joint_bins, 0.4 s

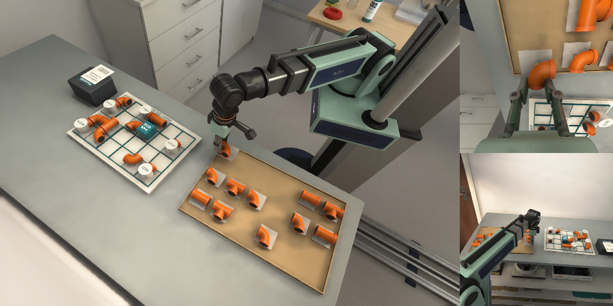R joints -44 93 46 47 0 -93 -121, 445 387 77, 0 0 -100, 25 97 0, 30. Torso joints 610. Base. Camera 361 837 711, 6 -56 -83, -96 -25 10

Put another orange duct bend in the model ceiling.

147 136 146 146 128 121 116 48 128 128 128 128
